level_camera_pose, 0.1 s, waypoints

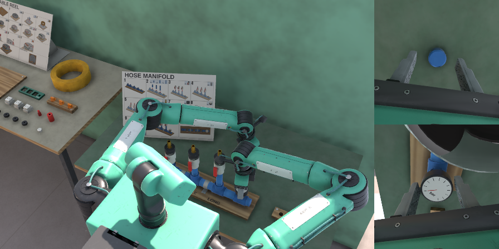R 146 1343 963, 0 100 0, 21 0 98, 57. L 207 1388 1188, 19 98 10, 43 1 -90, 65. Base. Camera 1443, -3 71 70, 100 5 0
R536836491500600500521500598057 L552847547519598510543501410065 B500500500

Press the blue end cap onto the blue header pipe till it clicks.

R537836491500600500520500598062 L552847547519598510543501410066 B501499500
